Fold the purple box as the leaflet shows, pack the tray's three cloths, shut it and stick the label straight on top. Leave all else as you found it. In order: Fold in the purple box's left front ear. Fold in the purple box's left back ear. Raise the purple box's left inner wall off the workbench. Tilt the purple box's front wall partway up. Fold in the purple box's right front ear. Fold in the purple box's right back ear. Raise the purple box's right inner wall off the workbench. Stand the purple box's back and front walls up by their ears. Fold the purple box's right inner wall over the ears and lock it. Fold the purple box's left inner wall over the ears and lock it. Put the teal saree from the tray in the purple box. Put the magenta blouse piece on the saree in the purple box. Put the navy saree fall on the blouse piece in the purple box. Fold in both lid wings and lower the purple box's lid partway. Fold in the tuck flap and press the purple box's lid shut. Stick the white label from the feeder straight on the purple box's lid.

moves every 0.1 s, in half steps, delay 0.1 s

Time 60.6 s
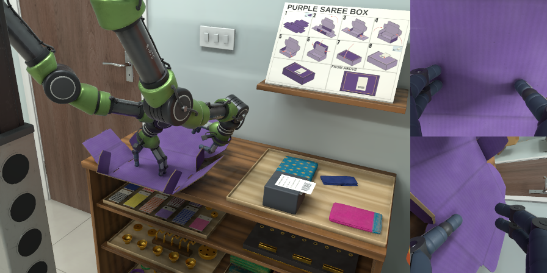C524 R497654584438546563467411533044t500469645i512530647m488530647e477586490 L452676567501600500414501550100t500559645i512442646m488442647e395585525

R474484451500486500500
R468488443498482500500
R463492438498478498500t500498501
R458500433497476497500
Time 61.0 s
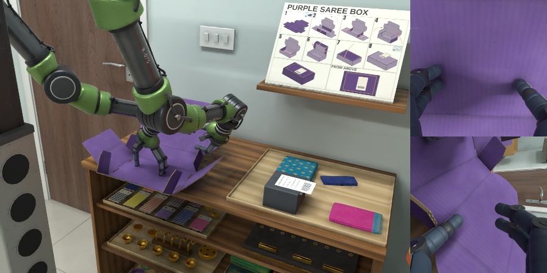C524 R493651575433547558464412530042t500471645i512530647m488530647e472591482 L452676567501600500414501550100t500559645i512442647m488442647e395585525

R456508432497476497500t500496501
R456518434497480497500
R461524440498486500500t500495501 L495514497t500501501
R473522457 L495486497
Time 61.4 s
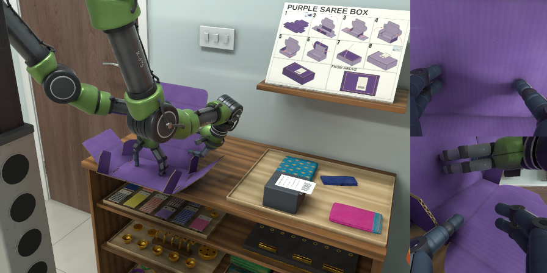C524 R487652566428549550459413527042t500471645i512530647m488530647e468593478 L452676567501600500414501550100t500559645i512442647m488442647e395585525

Rt500494501 L495458497500498502500
R492508490500498502500t500493501 L497452497i500501500
Rt500492501 Lt500496500i500504500m500502500
Rt500491501 L497482497t500488501i500510502m500508501
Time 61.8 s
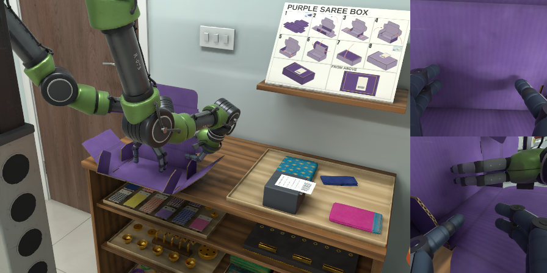C524 R485653563427549548458413526041t500472645i512530647m488530647e465594474 L451671567500600500413500550102t500560646i512440647m488442647e393586524

Lt500499500i500502500m500501500
Rt500491500 Lt500503499i500499500m500498499
R497506497 Li500496499m500496499
hold
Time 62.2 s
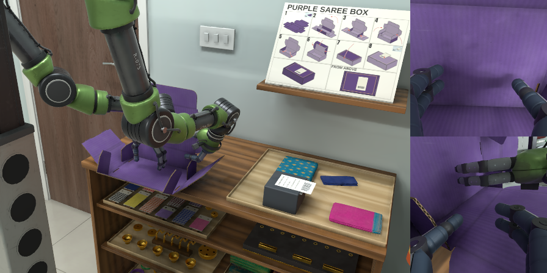C524 R484653562427549548458413526043t500469645i512530647m488530647e465594474 L451670567500600500413500550096t500557646i512444647m488444647e392587524

Rt500492501
Rt500492501
hold
Rt500492501 L485496494490488500500t500491500i500508500m500508500
